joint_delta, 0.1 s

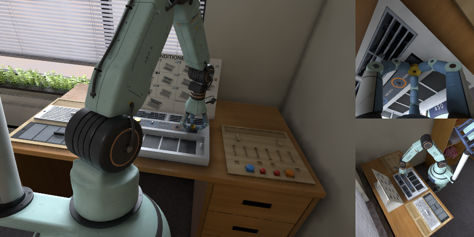R joints 25 23 115 9 33 138, 372 -185 48, 0 1 -100, -98 -17 0, 22, tips 0 -20 132, 16 8 132, -17 8 132. Torso joints 193. Base. Camera -364 -177 562, 84 7 -54, 13 -99 7

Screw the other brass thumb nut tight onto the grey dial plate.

R498500501500498724485t500502500i497500498m502498498 B500500500
